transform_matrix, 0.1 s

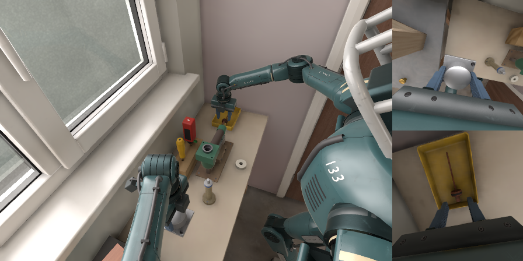R 541 -399 62, 1 -9 -100, -99 -10 0, 44. L 411 197 246, -1 0 -100, 10 -99 0, 55. Base. Camera 203 372 817, 39 -59 -71, -87 -50 -7
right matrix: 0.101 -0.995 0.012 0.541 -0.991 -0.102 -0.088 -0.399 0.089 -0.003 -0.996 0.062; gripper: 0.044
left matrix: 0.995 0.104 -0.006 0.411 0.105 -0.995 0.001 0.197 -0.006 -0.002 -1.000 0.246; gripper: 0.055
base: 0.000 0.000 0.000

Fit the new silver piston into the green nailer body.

right matrix: 0.136 -0.991 0.015 0.537 -0.987 -0.137 -0.088 -0.385 0.089 -0.003 -0.996 0.089
left matrix: 0.995 0.104 -0.006 0.411 0.104 -0.995 0.001 0.197 -0.006 -0.002 -1.000 0.246; gripper: 0.047
